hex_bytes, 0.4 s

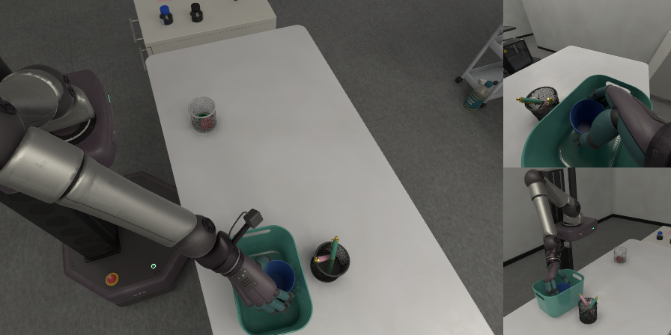R 73 759 158, 49 83 26, 48 -1 -88, 61, tips 15 8 124, 21 82 125, 4 85 125, -12 82 121, -28 81 110. Camera 1574, 1 87 50, 100 -2 0

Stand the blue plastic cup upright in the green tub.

8068077F580080080039F80766482480C92A80F8028D080D7FA8B48067FF8767F3
